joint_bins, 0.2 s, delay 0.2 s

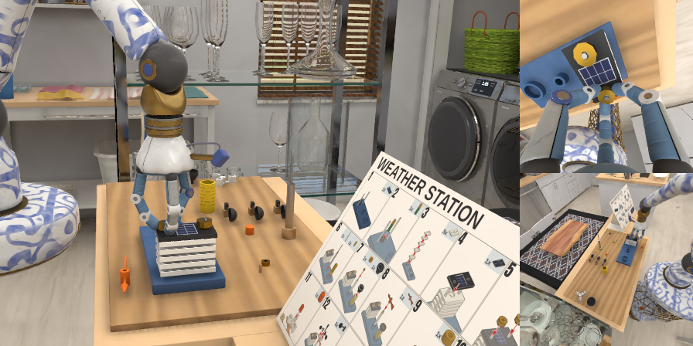R joints 16 19 -23 117 11 47 96, 377 -229 999, 0 1 -100, -79 -62 -1, 20, tips 0 -17 146, 16 8 147, -17 7 146. Torso joints 580. Base. Camera 281 -1132 1336, 26 93 -27, 96 -26 3

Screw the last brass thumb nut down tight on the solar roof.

128 128 128 128 129 128 128 9 128 128 128 128 128 128 128 128 128 128 128 128 128
